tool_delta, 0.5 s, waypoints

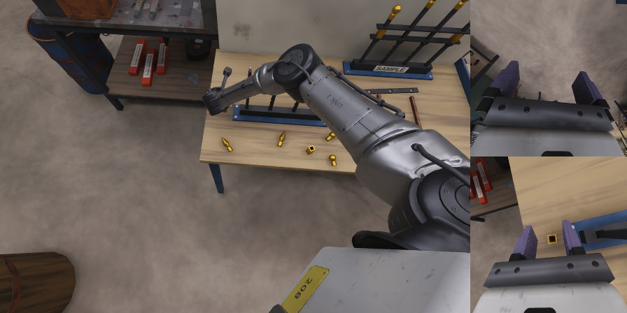R -46 751 567, 12 71 70, 98 0 -17, 46. L -428 579 -280, 0 100 0, 71 0 71, 94. Base. Head -45 69. Camera 851, 0 93 37, 100 0 0

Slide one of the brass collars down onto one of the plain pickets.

R455500539500500500500 L500500500 B500500500 E501500
